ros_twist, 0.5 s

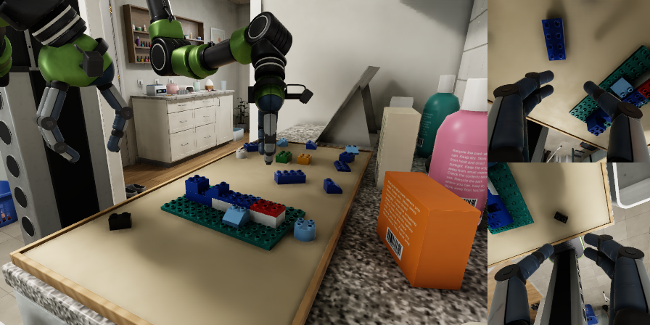R 397 -221 145, 0 0 -100, -26 -97 0, 43, tips 0 -31 145, 12 30 147, -12 29 147. L 557 59 90, -1 4 -100, 45 -89 -4, 43, tips 0 31 145, 12 -29 147, -12 -30 147. Base. Camera 794 -476 251, -46 84 -30, 88 48 0

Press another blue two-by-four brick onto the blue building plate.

right_twist: {linear: {x: 0.000, y: 0.000, z: 0.000}, angular: {x: 0.00, y: 0.00, z: 0.00}}
right_gripper: {position: 0.044}
right_thumb: {thumb_x: 0.000, thumb_y: 0.000, thumb_z: 0.000}
right_index: {index_x: 0.000, index_y: 0.000, index_z: 0.000}
right_middle: {middle_x: 0.000, middle_y: 0.000, middle_z: 0.000}
left_twist: {linear: {x: 0.038, y: 0.064, z: -0.024}, angular: {x: 0.02, y: 0.00, z: 0.21}}
left_gripper: {position: 0.042}
left_thumb: {thumb_x: 0.000, thumb_y: 0.000, thumb_z: 0.000}
left_index: {index_x: 0.000, index_y: 0.000, index_z: 0.000}
left_middle: {middle_x: 0.000, middle_y: 0.000, middle_z: 0.000}
cmd_vel: {linear: {x: 0.000, y: 0.000}, angular: {z: 0.000}}
